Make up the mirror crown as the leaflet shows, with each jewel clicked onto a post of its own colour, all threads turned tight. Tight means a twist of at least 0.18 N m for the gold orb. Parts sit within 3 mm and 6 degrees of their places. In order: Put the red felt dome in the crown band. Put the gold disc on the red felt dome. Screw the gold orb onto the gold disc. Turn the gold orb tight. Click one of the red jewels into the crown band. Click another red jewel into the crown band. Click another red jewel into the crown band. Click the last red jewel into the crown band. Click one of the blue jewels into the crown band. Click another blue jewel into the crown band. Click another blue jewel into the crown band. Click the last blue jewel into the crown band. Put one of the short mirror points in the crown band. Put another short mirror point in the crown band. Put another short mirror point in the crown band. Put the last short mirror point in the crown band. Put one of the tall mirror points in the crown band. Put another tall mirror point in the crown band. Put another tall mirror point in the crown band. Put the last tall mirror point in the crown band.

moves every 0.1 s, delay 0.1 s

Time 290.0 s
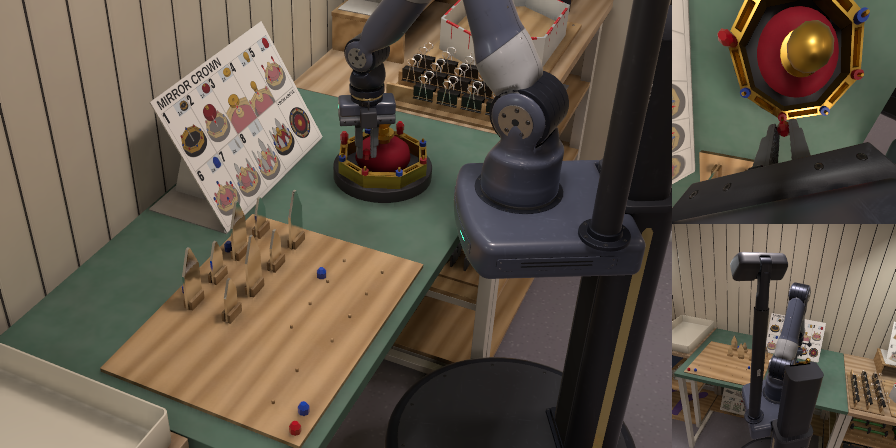C536 R514754664500600500600500508017e547621641

hold
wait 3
R500500500
R500500499
hold
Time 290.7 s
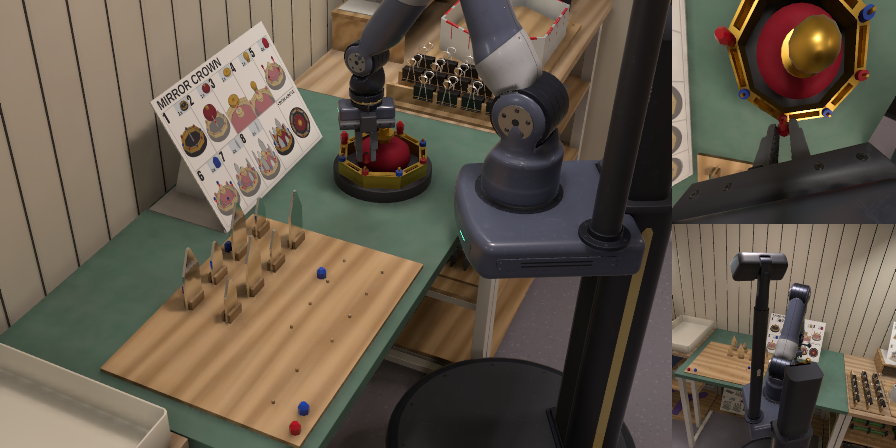C536 R513755664500600500600500508017e546622642

hold
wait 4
R500503500
R499506501
R499508501
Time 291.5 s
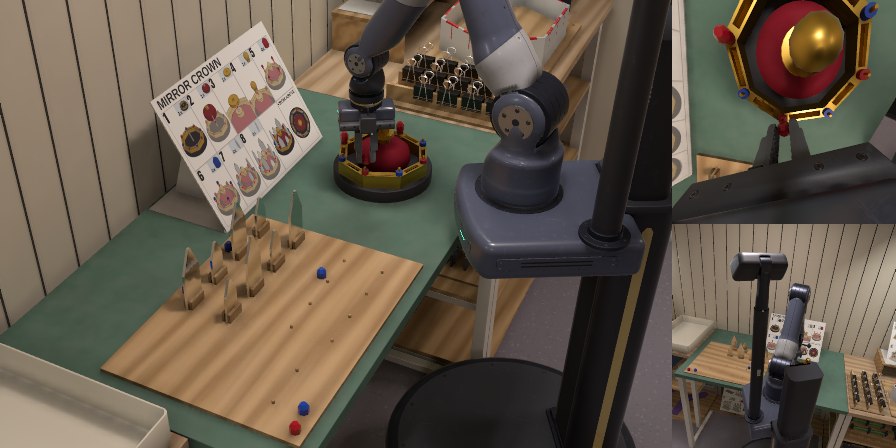C536 R513757664500600500600500508017e545622642

R500508500
R500507500
R501507500
R500508500
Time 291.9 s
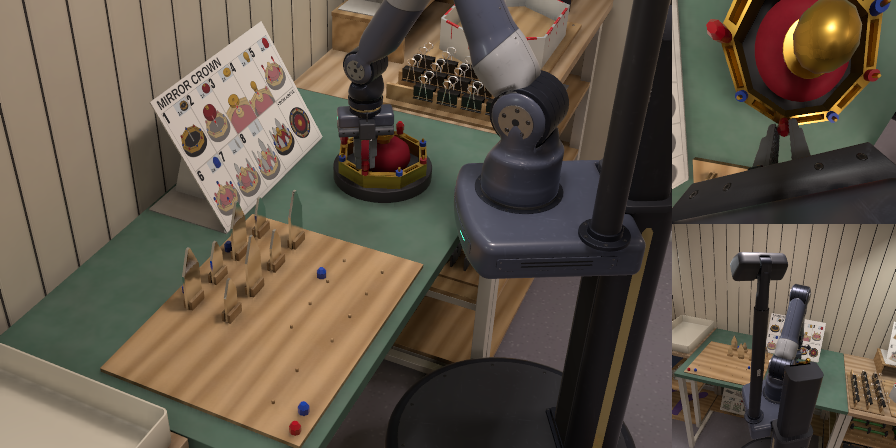C536 R513760664500600500600500508017e542624644

R500509500
R500511500
R500514500500500501500
R500514500
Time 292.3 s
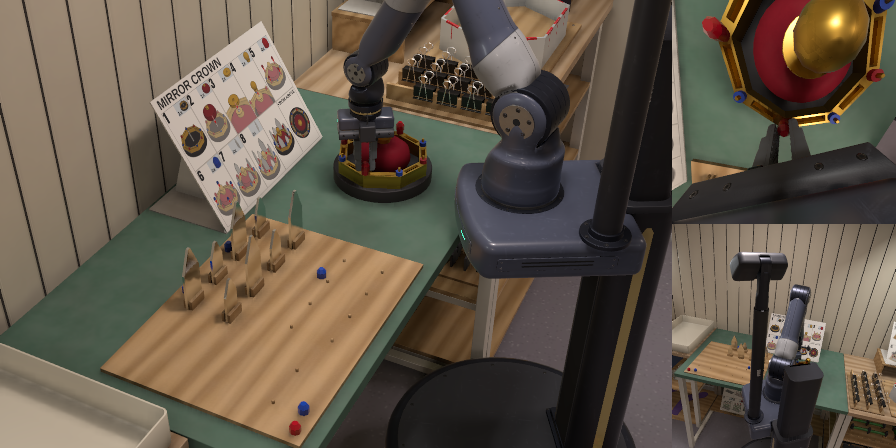C536 R513761664499600501600501508018e541625645

hold
R501507500
R501504500
R501500500
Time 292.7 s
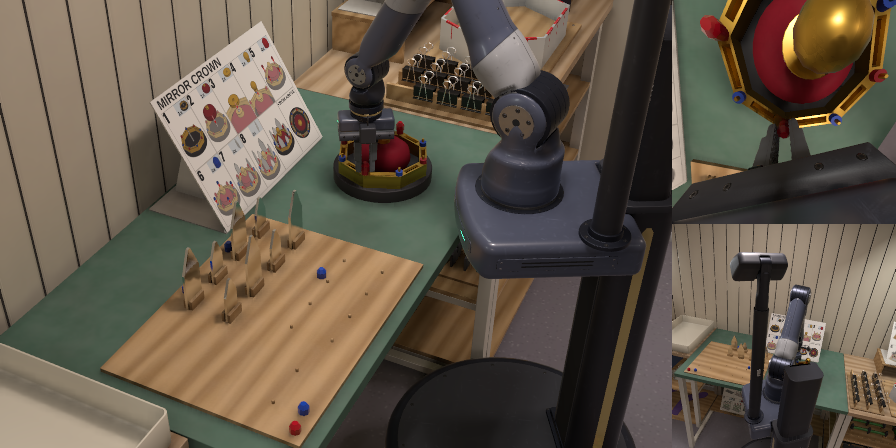C536 R513762664499600500600501508017e541625645

R500497500
hold
hold
R500497500500500500513
hold
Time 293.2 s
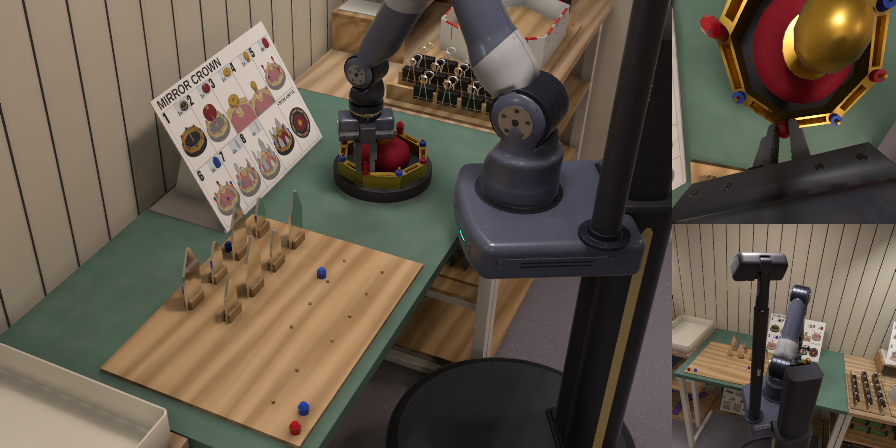C536 R513762664499600500600500508017e541625645

R501497500
hold
hold
hold
R501495500
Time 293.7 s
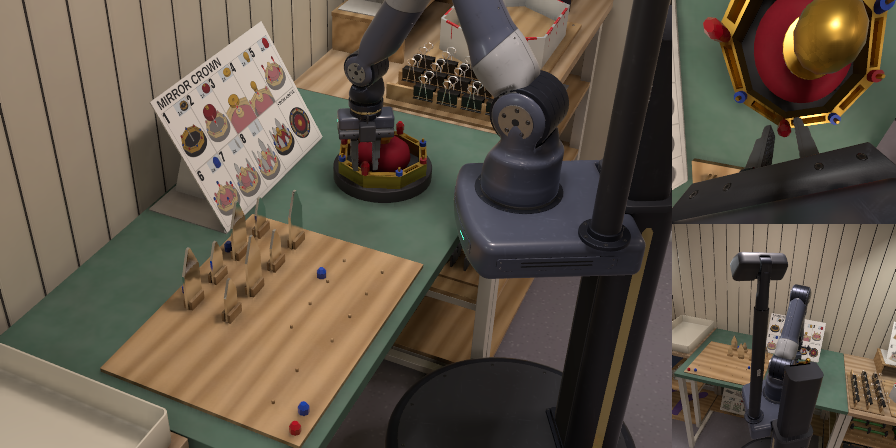C536 R513761664499600500600500508030e542625644

R500488498
R499482491
R497480482500500500504
R494484468500498500500
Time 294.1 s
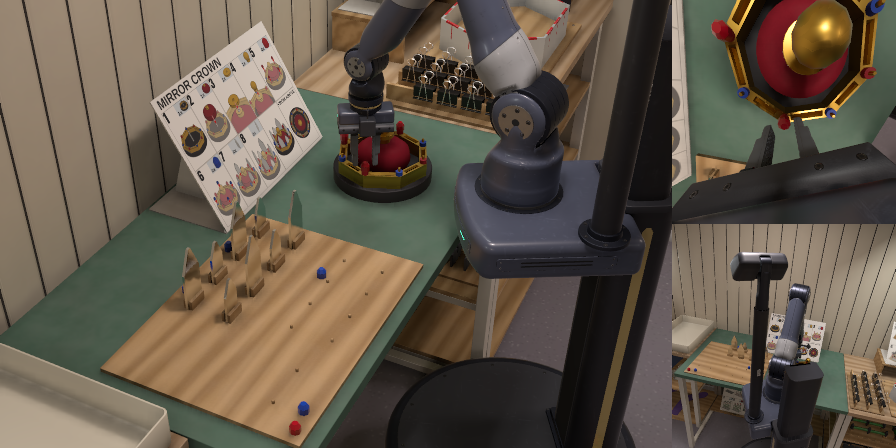C536 R513755661499600501600501508030e547620639

R492491455500497500500
R491497449500497500500
R491500447500496500500
R490501447500496500500
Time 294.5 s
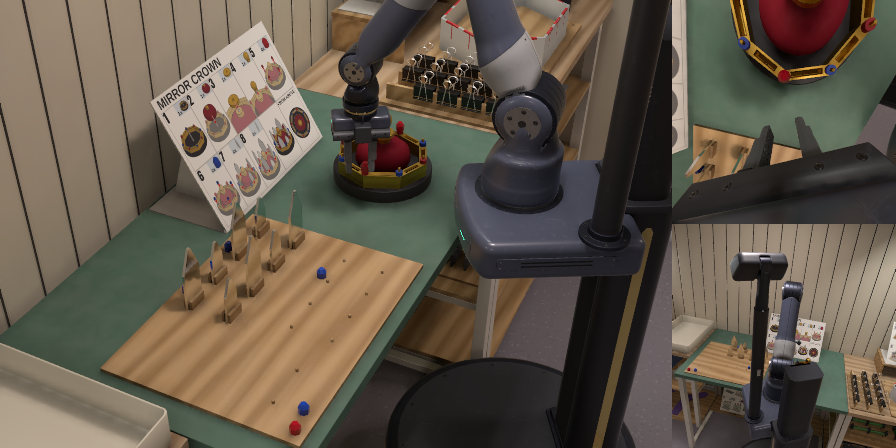C536 R509752644500600501599500511034e547618630

R491502448499497500500
R491503447499497500500
R490502447499497500500
R490502447499497500500
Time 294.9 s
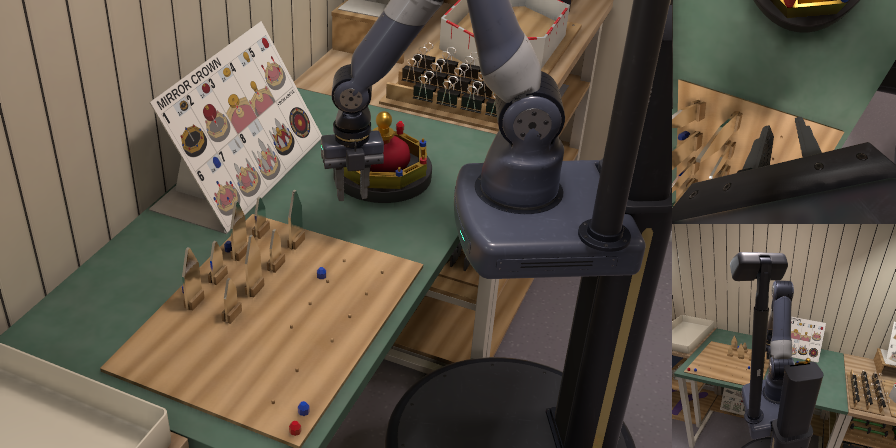C536 R505752621500600501599500517034e544619618

R490502447499497500500
R490502446499496500500
R490502447499496500500
R490502447499497500500
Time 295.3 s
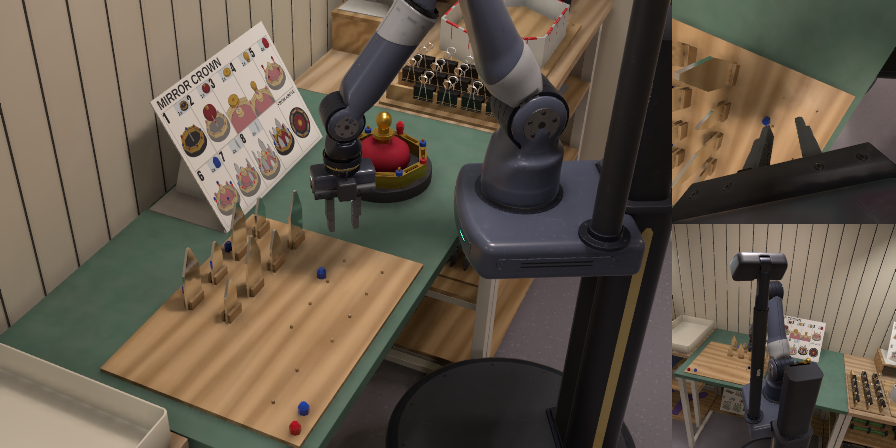C536 R500753597500600501598500522034e541621606

R490502447500497500500
R490502446500497501500
R490502448499497501500
R491502448499497500500
